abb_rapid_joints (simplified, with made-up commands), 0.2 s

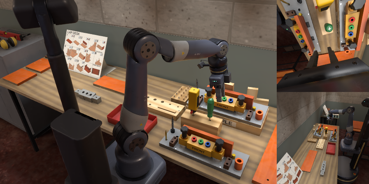R joints 28 18 84 -8 73 60, 421 -222 252, 1 -16 -99, 100 8 0, 34. Torso joints 440. Base. Camera -489 -502 899, 65 52 -55, 58 -81 -9
MoveAbsJ [27.6,17.6,84.3,-7.9,73.4,59.7], v10, fine, tool0;
g_MoveTo 34.4;
Set_torso [440.1];
Set_base [0.0,0.0,0.0];

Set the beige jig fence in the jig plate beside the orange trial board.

MoveAbsJ [23.3,25.2,74.9,-11.4,73.6,62.9], v400, fine, tool0;
Set_base [0.0,0.1,0.0];
